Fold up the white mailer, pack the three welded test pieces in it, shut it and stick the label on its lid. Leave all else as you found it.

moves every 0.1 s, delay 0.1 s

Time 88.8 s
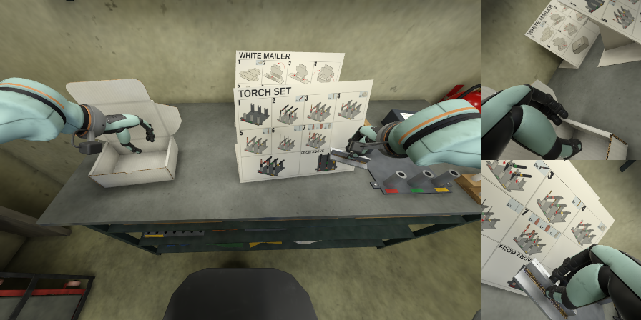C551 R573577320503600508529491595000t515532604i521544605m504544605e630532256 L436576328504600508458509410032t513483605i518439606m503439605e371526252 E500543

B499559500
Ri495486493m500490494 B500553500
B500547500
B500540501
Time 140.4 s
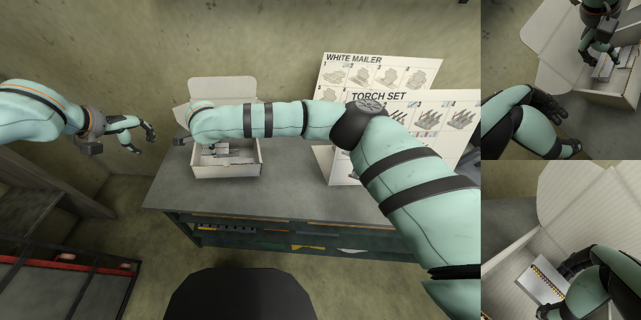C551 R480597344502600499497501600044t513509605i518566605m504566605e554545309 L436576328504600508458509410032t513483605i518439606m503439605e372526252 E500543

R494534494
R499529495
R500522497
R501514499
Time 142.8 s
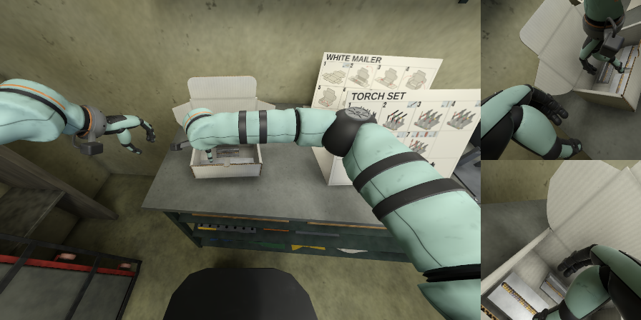C551 R476600344500600500495500600063t513501605i518576606m504577605e552549308 L436576328504600508458509410032t513483605i518439606m503439605e372526252 E500543

R514439507509500500500
R514438506511500500500
R514438505512500500500
R514439505512501501500
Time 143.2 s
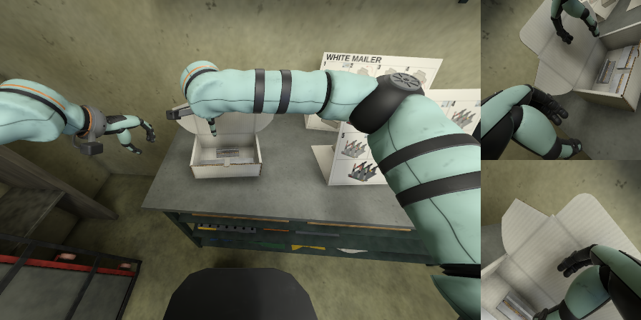C551 R482574348499599513495487599062t513502605i518576606m504577605e558534308 L436576328504600508458509410032t513483605i518439606m503439605e372526252 E500543

R515439505511501501500
R514442505511500500500
R509464503507500500500
hold
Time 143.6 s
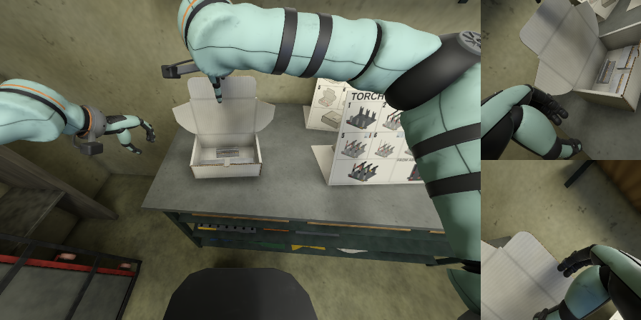C551 R487548352499595530496470595062t513502605i518576606m504577605e563522306 L436576328504600508458509410032t513483605i518439606m503439605e372526252 E500543

hold
hold
hold
hold
R503498498
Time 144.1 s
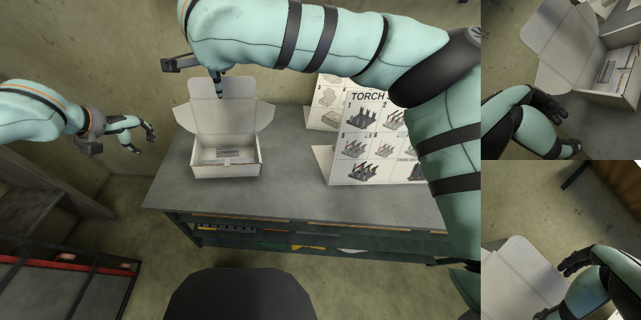C551 R488546352498595532496468595062t513502605i518576606m504577605e564520305 L436576328504600508458509410032t513483605i518439606m503439605e372526252 E500543

R503498498
hold
hold
R501496522501500500500t500502500i500499500m500498500
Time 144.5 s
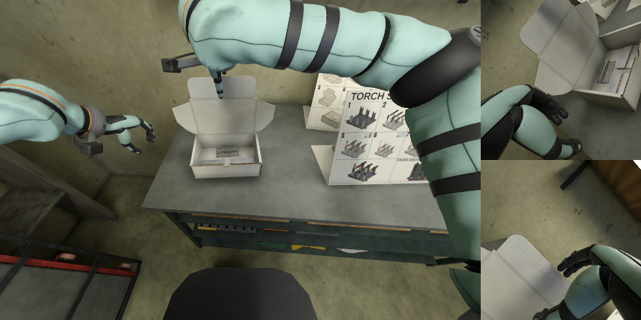C551 R488546352498595532496468595062t513502605i518576606m504577605e564520305 L436576328504600508458509410032t513483605i518439606m503439605e372526252 E500543

R500495542502500500500t500508500i500493500m500492500
R499504542503500500500t500505500i500498500m500496500
R500514531504500500500t500508500i500496500
R501522517504500501500t500501500m500498500e497515504
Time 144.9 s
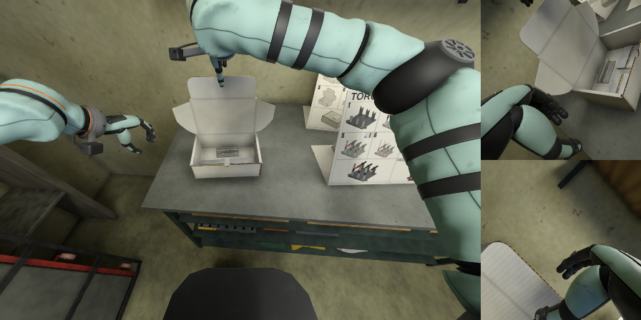C551 R488546366499594533496467594052t513507605i518572606m504571605e560525306 L436576329504600508458509410032t513483605i518439606m503439605e372526252 E500543

R501528506504499501500t500504500i500496500m500495500e503515503
R501530502504499501500t500504500i500496500
R501529502505500500500i500495500m500496500
R501517500510500500500t500506499i500496499
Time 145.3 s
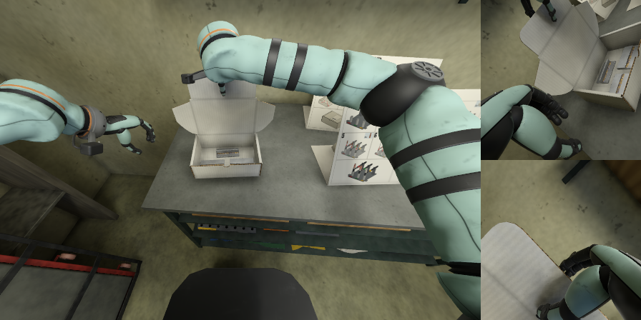C551 R488558371498592538496462592045t513511605i518569606m504568605e561531308 L436576328504600508458509410032t513483605i518439606m503439605e372526252 E500543

R501503497516500501500t501516497i500489498m500494498
R501497494522500501500t500503500i500497500m500498500
R501496492526500501500t500496500i500502500m500501500
R502497492528500502500t499492501i500506501e502516501
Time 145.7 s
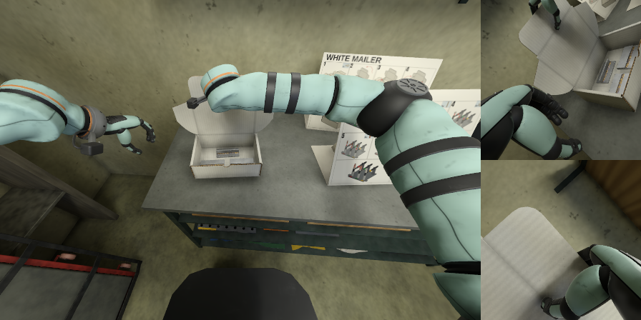C551 R488562371498581558496442581030t513519604i518561604m504563604e563537308 L436576328504600508458509410032t513483605i518439606m503439605e372526252 E500543

R502498492528500502500t500494500e500517501
R501499492528500501500e497521501
R501501492528500501500t500498500e495523500
R501501493528500501500t500502500e492523500
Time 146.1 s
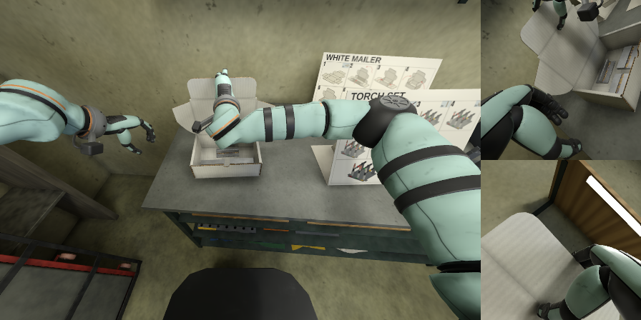C551 R488560369496551586498414551043t513511604i518568605m504566605e564545309 L436576329504600508458509410032t513483605i518439606m503439605e372526253 E500543

R501503493526500501500t501510500i500494500m500498500e491522499
R501508495517500501500t501513500m500497500e493518499
R502511498t501513499i500492499
R502515499t501511498i500492499
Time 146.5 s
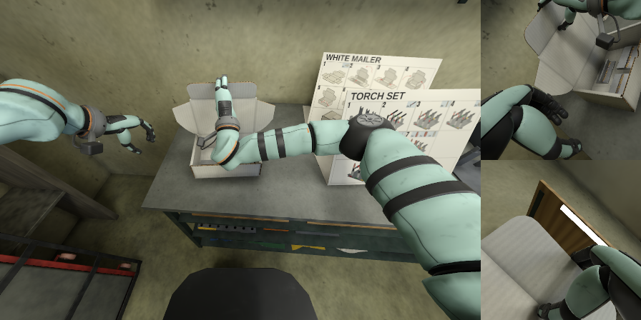C551 R488560366495520598499402520040t512513604i518569605m504565605e561553309 L436576329504600508458509410032t513483605i518439606m503439605e372526253 E500543

R502517499i500490500m500499500
R502515495501501499500t500491501i500497501m500502500
R502511490i500498501
R502506491
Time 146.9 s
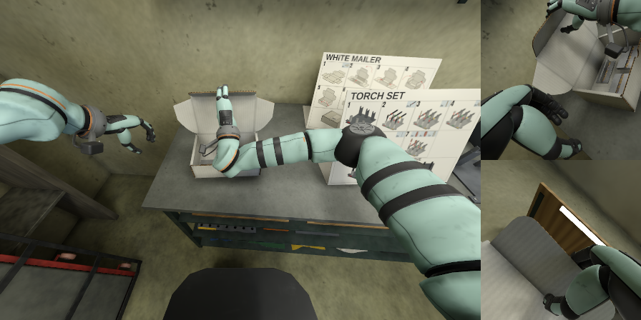C551 R488565365495518598499402518030t513522603i518566605m504563605e561558308 L436576329504600508458509410032t513483605i518439606m503439605e372526253 E500543

hold
Ri500497500
Ri500496500
R501499499500500500500
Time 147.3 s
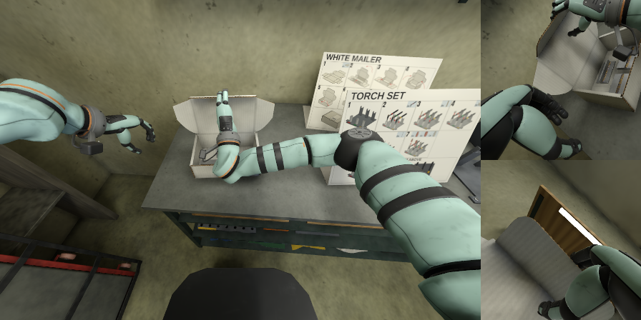C551 R488567362495517598499401517041t513513604i518567605m504566605e561560308 L436576329504600508458509410032t513483605i518439606m503439605e372526253 E500543

Rm499500500
hold
hold
Ri499497500
R502501499m501500500
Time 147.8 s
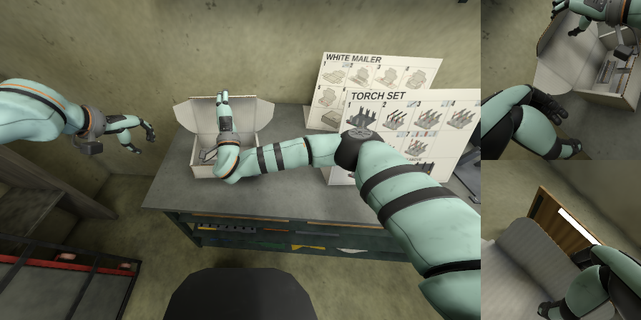C551 R488567362495517598499401517040t513513605i518566605m503566605e562560308 L436576329504600508458509410032t513483605i518439606m503439605e372526253 E500543

R502506493
R502512488i500497500
R502516487m500499500
R502517490m500497500
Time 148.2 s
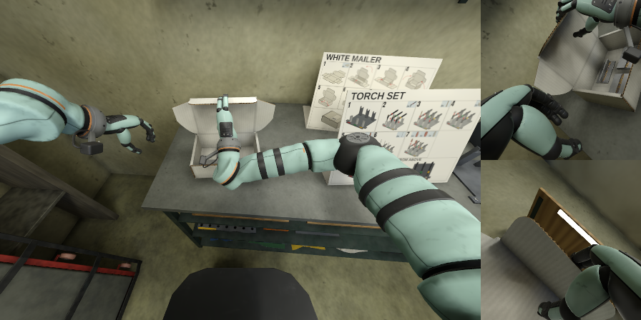C551 R488570358495517598499401517043t513513605i517568606m504569605e562563307 L436576329504600508458509410032t513483605i518439606m503439605e372526253 E500543

R502517494i500493500m500495500
R502517497i500493499e497509498
R501515500i500492499m500494499
R501511502i500492499
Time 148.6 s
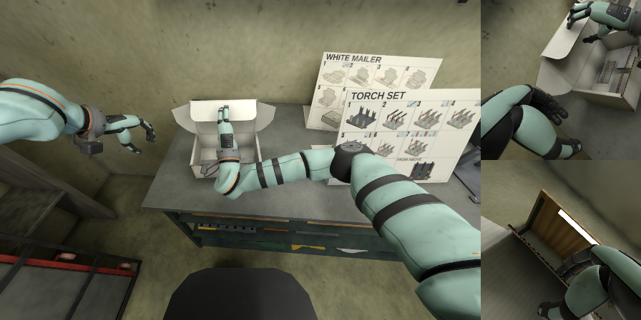C551 R488576355495516599499401516043t513513605i517567606m504569606e562568306 L436576329504600508458509410032t513483605i518439606m503439605e372526253 E500543

R502506502m500494498
Ri500494499m500494499
hold
Ri500496500
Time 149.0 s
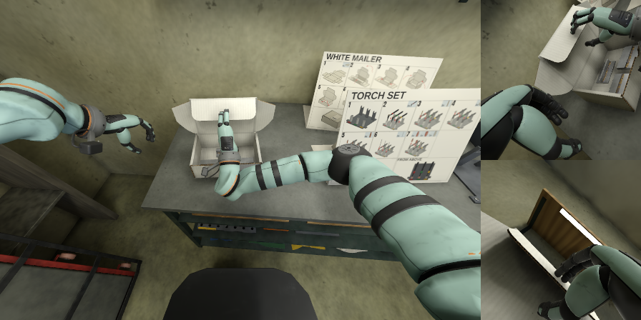C551 R488579355495516599499401516039t513513605i518563605m504565605e561569305 L436576328504600508458509410032t513483605i518439606m503439605e372526252 E500543

Ri500498500
R502497500t500499500i501500500m500498499 Lt500503500i500496500m500496500
R502489495i501501500 Lt500504500
R502481491i500502500m500499500
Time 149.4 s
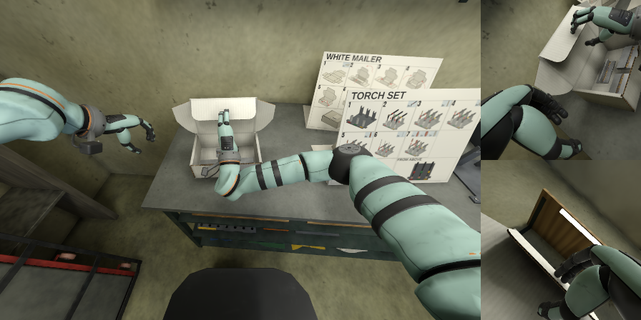C551 R488578355495517598499401517039t513512605i518563605m504564605e562569305 L436576328504600508458509410035t513484605i518437606m503437605e372526252 E500543

R502476488i500502500m500501500
R502475485e503490502
R502477481i500502500m500501500e502492502
R510481480497500500500m500501500 L501498502503498499500
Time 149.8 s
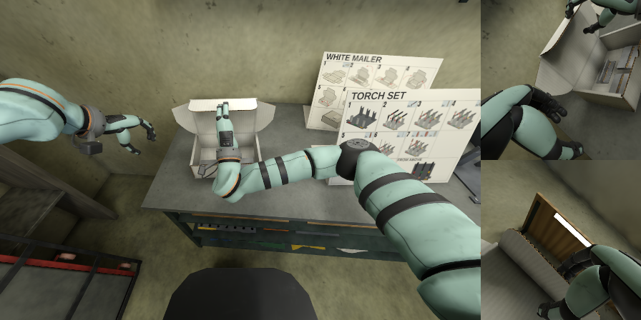C551 R489568349495517598499402517041t513512605i518566605m504565605e564566306 L436576328504600508458509410039t513487605i518435606m503435605e372526252 E500543

R534490483487498502500m500502500 L501496512510493495500
R556497488478497503500e562490490 L502493520516488492500
R566499491475496503500e572477484 L504493522519486491500
R566501498475496503500e572468476 L504493523520486491500
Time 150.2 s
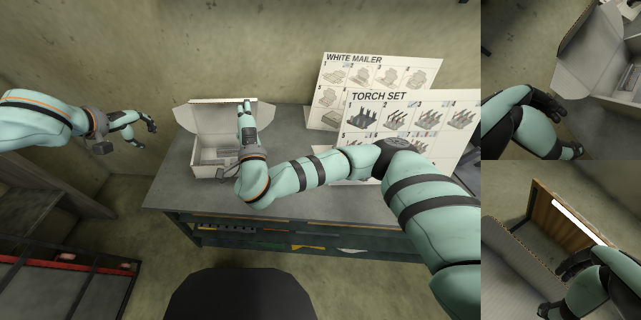C551 R505566342490539591500408540042t513512605i518567605m503567605e579564304 L436575336510596525471527408040t513487605i518435606m503435605e372527252 E500543

R560503515479498504500e564462471 L502494524520486490500
R553503531484499505500e551460469 L501494525521486490500
R546504541487500506500e535468473 L502495528521486490500
R537505546490500505500e520479482 L503496533519486490500
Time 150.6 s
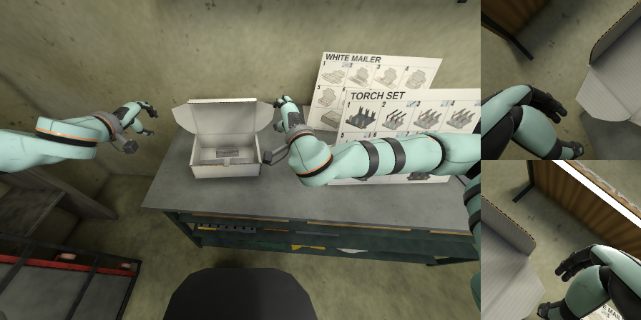C551 R529569351484563576504423564043t513512605i518567605m503567605e606548293 L436572348514583554495555417040t513487605i518435606m503435605e371534257 E500543

R523505546494501504500e504491496 L503499540516488491500
R511506545497502504500e493501507 L503502544512490493500
R502506544499502503500e485506514 L502505544507494496500
R497505537500502502500e481507516 L502505538503497498500
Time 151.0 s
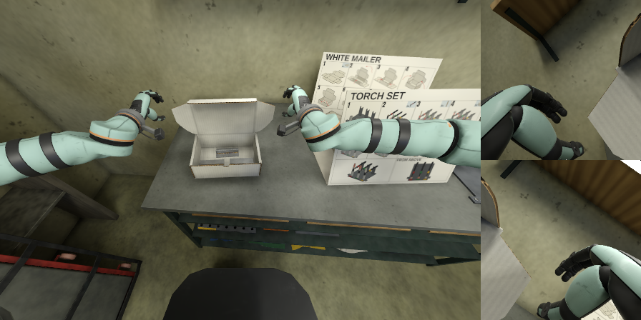C551 R538572371481568571510430570043t513512605i518567605m503567605e610543289 L437572366513569571515570430040t513487605i518435606m503435605e376548271 E500543

R497501519 L501502520
L500499504501499499500
R499498497
hold
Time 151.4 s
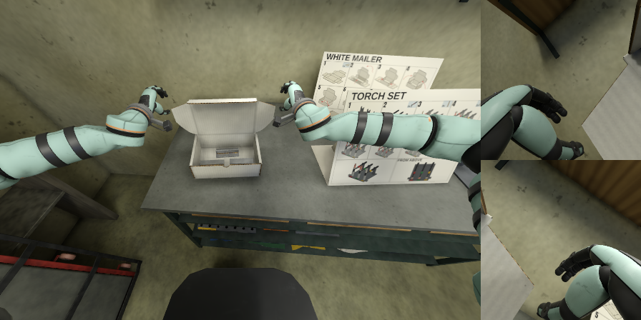C551 R537573378481568571511430570043t513512605i518567605m503567605e606544293 L438573374513567573518571432040t513487605i518435606m503435605e380552276 E500543

R498499499t500501500 L503498499
R493499499t500507499i500496500m500498500 L508499499
R488499497t500501500i499500500m500500501 L512499497
R488498493i500499500m500499500 L512498493
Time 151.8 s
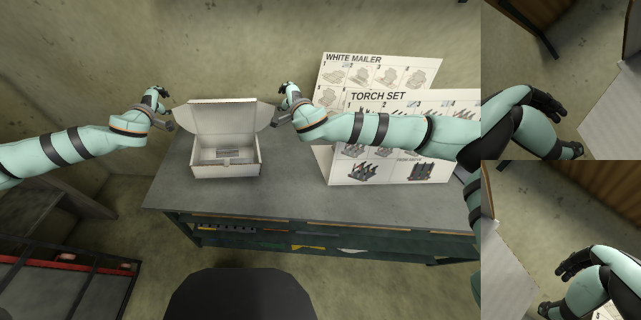C551 R535573378481568571511430570038t513515604i518565605m504567605e605545294 L440573374513567573518571432040t513487605i518435606m503435605e381553277 E500543

R491498489m500499500 L510497490
R495498486 L507497487
R498498484 L505498484
R497498482499498501500e503497498 L507498483499501500500
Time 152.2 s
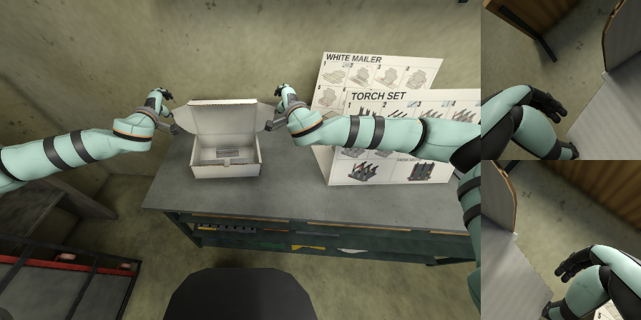C551 R531573373481568571511430570039t512513604i518565605m504566605e604546295 L443573369513567573518571432039t511487604i518435606m503435605e381554278 E500543

R494498482497497501500 L510498483496502499500
R491498484492496501500 L512497485492503498500t505501500
R488498487486496502500t505499500 L514497488487505497500e501483503
R486498491480495502500t507499500 L515498492481506496500t508500501
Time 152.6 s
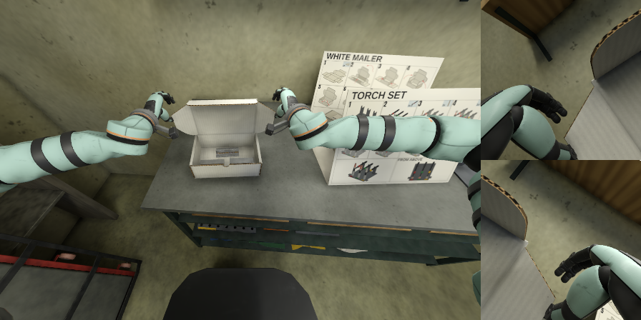C551 R528573367477573564509436576039t508513604i518565605m504566605e605544293 L447573363517573566516564425040t508488604i518435606m503435605e380552276 E500543

R485499495476493502500t507499500 L516499496476507495500t508499501
R483500500474490502500t507500500 L517499502473509495500
R482499503473488503500t506500501 L518498505473512495500t505499500
R483498504474485503500 L518498506474516494500
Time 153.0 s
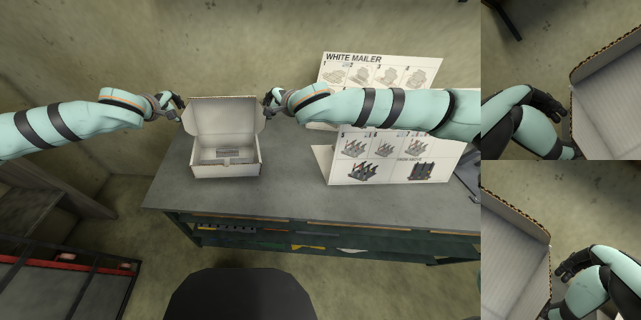C551 R522574365470588536501462593040t513512604i518565605m504566605e602535295 L453574362527588539510538408040t514488605i518435606m503435605e382543280 E500543

R484497502477481504500 L516498504478519494500
R486497497484478505500t503502500 L514498498484521494500
R489499492493480505500t502502500 L512499492493520495500t502498500
R495501485504488503500t502503500 L508501486504513497500
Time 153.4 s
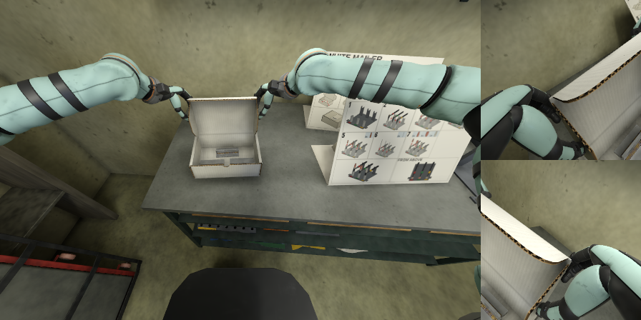C551 R514575364460592494472494596041t514511605i518566605m504566605e596531297 L461575361540592497482505402041t514488605i518434606m503435605e388539285 E500543

R500504480512495502500 L504504480512505499500
R501507477515498501500 L502507477516501500500
R501511477516499501500t501503499 L502511477516501501500
R500516479517499501500 L503515479517501501500t501498499
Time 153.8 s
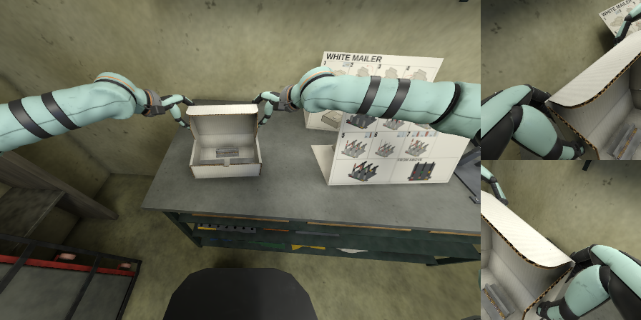C551 R514577357459591507465477591041t514512605i518567605m504566605e602534295 L462577355541591511474523406041t514487605i518433606m503435605e383542280 E500543

R500519481518500501500i499498500 L503518481518500501500
R501520483519500501500t500503500 L502520482519500501500i500503499
R501520485519500502500t500502500 L502521484519500500500t500499500
R500520487518500502500e506545488 L502521487518500500500i500504499
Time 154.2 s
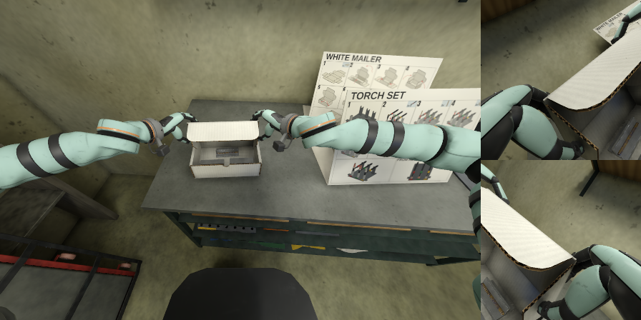C551 R514585350457585531465453581040t514513604i517566605m504566605e609549291 L463585348540585535472548417041t514487604i518433605m503435605e377552273 E500543

R500517491515500501500t500502500i500498500 L501518491514500500500
R500510495 L500510495508499500500
R500504499502501500500 L500504499i500504500
Ri501499500
